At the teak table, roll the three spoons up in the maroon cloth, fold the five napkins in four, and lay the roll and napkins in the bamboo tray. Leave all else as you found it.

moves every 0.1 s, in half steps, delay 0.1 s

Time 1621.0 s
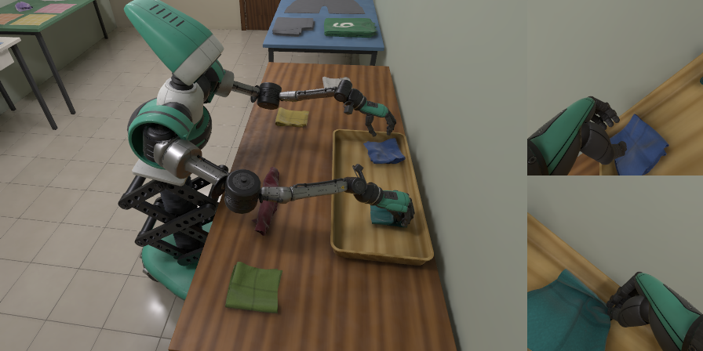C542 R602716440537593496592462492000t514538625i522550626m504550626r487548622l472549610e480669425 L605696530530595493407531521036t515479624i521428625m504428625r487427622l472425609e500684583

hold
R501500502
R503500501501500502500
R505502502
R507504501501502502500
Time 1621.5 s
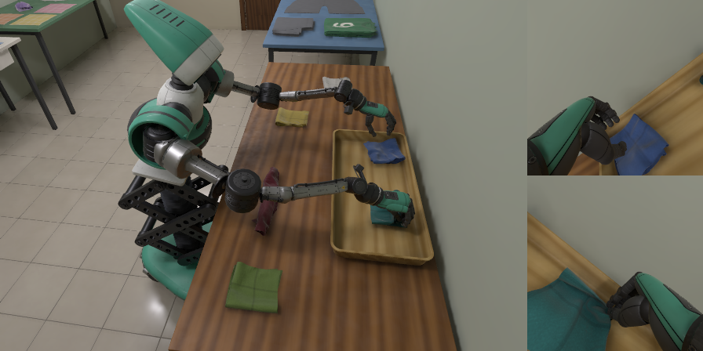C542 R603716440537593497593463491000t514538625i522550626m504550626r487548622l472549610e480669426 L605696530530595493407531521036t515479624i521428625m504428625r487427622l472425609e500684583

R510504502
R511504499499504503500
R513504500
R513506500499502503500
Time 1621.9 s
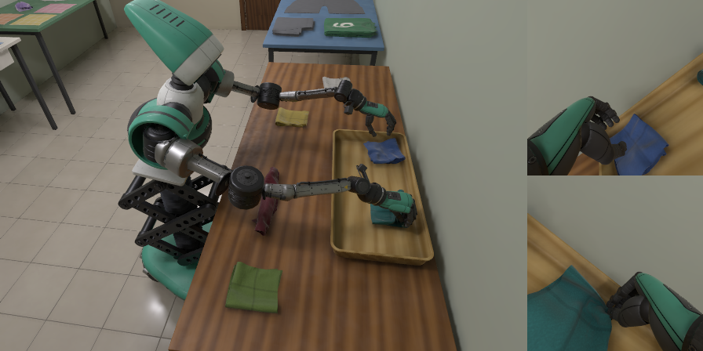C542 R605717440535593496593465490000t514538625i522550626m504550626r487548622l472549610e482669429 L605696530530595493407531521036t515479624i521428625m504428625r487427622l472425609e500684583

R512506501501502502500
R509504500
R507502501501502502500
R506502499
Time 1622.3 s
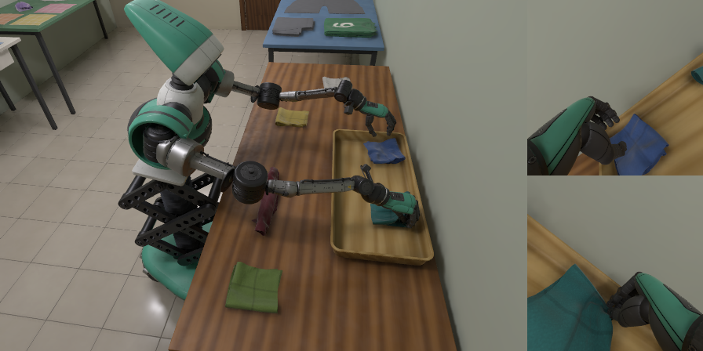C542 R607718440534594496593466488000t514538625i522550626m504550626r487548622l472549610e485669434 L605696530530595493407531521036t515479624i521428625m504428625r487427622l472425609e500684583

hold
R500500500
hold
hold
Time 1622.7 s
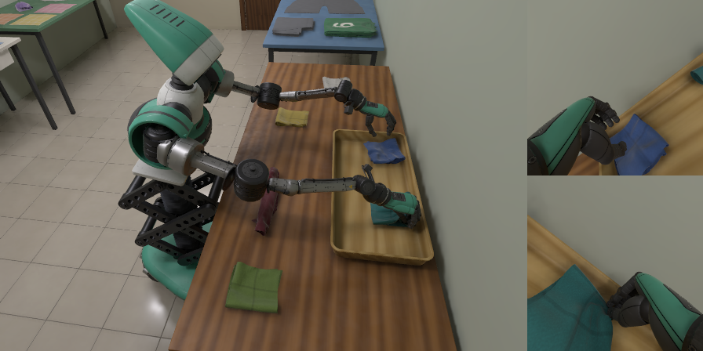C542 R608718440533594496593466488000t514538625i522550626m504550626r487548622l472549610e486669436 L605696530530595493407531521036t515479624i521428625m504428625r487427622l472425609e500684583

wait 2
Rt502512496i499493497m501497498l500501500
Rt502507498i499498499m500501499r500504500l499505500
Rt501501499i499504500m500505499r500508500l500508500
Rt501498499i499507500m500506499r500508500l500508500
Rr500506500
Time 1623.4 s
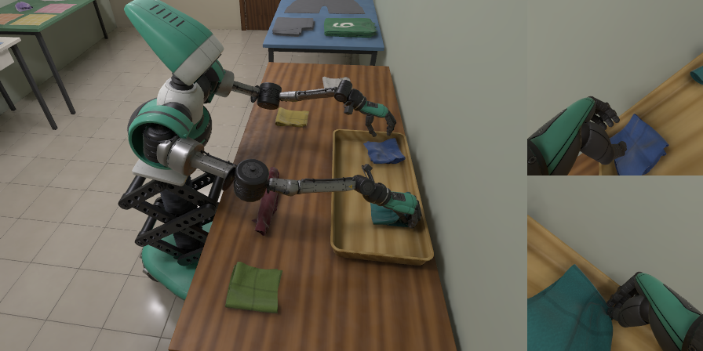C542 R608718440534594496593466488000t514539625i522552626m504552626r487551622l472553610e486669436 L605696530530595493407531521036t515479624i521428625m504428625r487427622l472425609e500684583

Rl500503500
Ri500501500
hold
Rt500498500i500501500m500502500r500502500l500503500
R498498501
R497498499t500497500i500503500m500503500r500504500l500504500
